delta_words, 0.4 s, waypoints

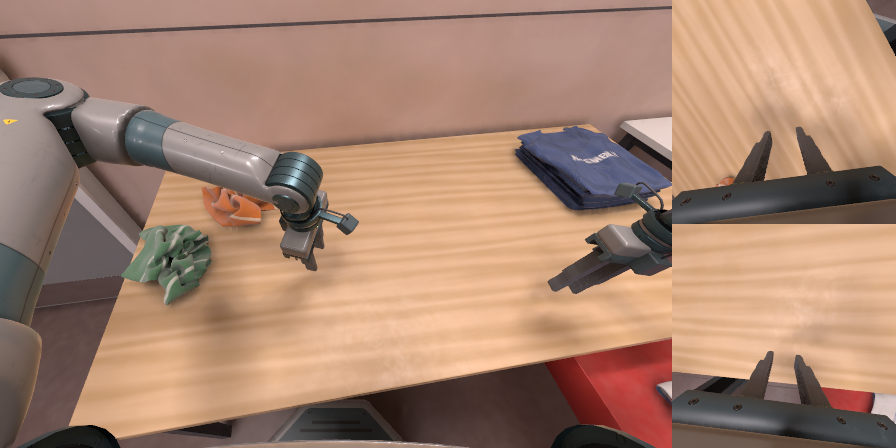R 484 520 267, -20 98 0, 98 20 -1, 39. L -47 521 342, 5 98 17, -26 17 -95, 45. Base. Head 0 50. Camera 1434, 0 77 64, 100 0 0

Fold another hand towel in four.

R right 4 down 2 tipaway 0 L right 4 tipaway 0 B499510526
